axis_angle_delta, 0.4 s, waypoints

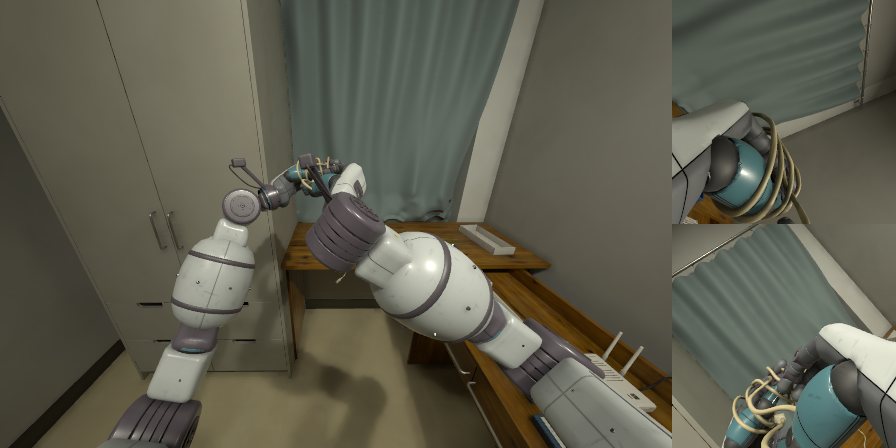R 699 38 659, 79 60 -14, 61 -75 24, 47, tips 21 24 153, 30 91 154, 6 91 154. L 775 3 680, -6 -96 26, -100 6 -3, 0, tips 14 -48 154, 29 -58 153, 6 -61 154. Base. Head 0 23. Camera 180 0 769, 92 0 -39, 0 -100 0

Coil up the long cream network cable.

right position: 0.5 1.5 5.2; rotation: 0.63 0.35 -0.69 3.7; gripper: 4.2; thumb: 0.0 0.1 0.1; index: 0.0 -0.1 0.0; middle: 0.0 -0.1 0.0
left position: -0.1 0.0 0.0; rotation: 0.79 0.38 0.48 0.1; thumb: 1.1 -3.4 -1.3; index: -0.1 1.7 -0.8; middle: 0.0 0.8 -0.5
base: 0.0 0.0 0.0
